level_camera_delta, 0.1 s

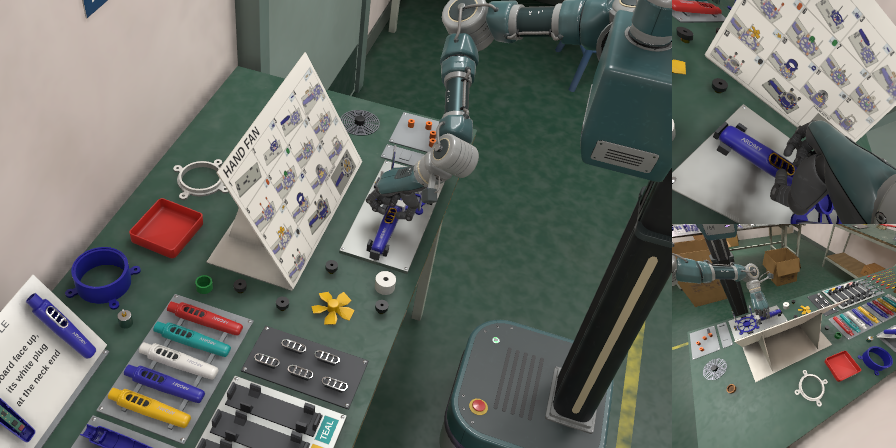R 176 1177 1168, 0 100 0, -94 0 34, 10, tips 18 29 106, 18 65 108, 7 44 69, -10 41 60, -21 39 55. Base. Camera 1963, 4 72 69, 100 -5 0

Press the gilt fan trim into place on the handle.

R500499500500500500501t500500500i500500500m499500504r500497503l500500503 B500500500
